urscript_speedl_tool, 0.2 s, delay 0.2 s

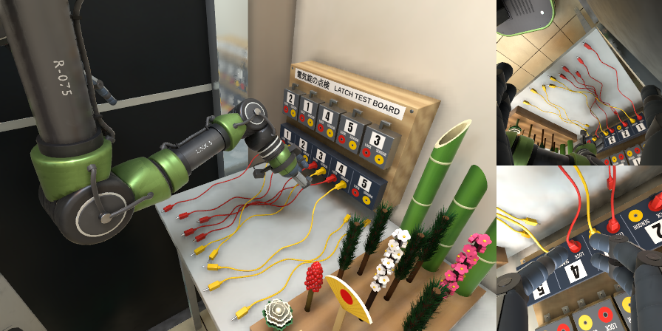R 149 436 607, 59 67 45, -31 -33 89, 22, tips 0 -20 146, 12 19 147, -12 19 147. L -344 256 573, 21 97 9, 21 -14 97, 126, tips 0 75 145, 12 -74 147, -12 -74 147. Base. Camera 1370, 0 56 83, 100 0 0

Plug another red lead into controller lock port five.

speedl(in_tool([0.089, 0.100, 0.094, -0.04, 0.00, -0.25]), a=5) # right
rq_move(210) # right
set_thumb([0.000, 0.000, 0.000]) # right
set_index([0.000, 0.000, 0.000]) # right
set_middle([0.000, 0.000, 0.000]) # right
speedl(in_tool([0.002, 0.000, 0.000, 0.00, 0.00, 0.00]), a=5) # left
rq_move(0) # left
set_thumb([0.000, 0.000, 0.000]) # left
set_index([0.000, 0.000, 0.000]) # left
set_middle([0.000, 0.000, 0.000]) # left
set_base([0.000, 0.000, 0.00])
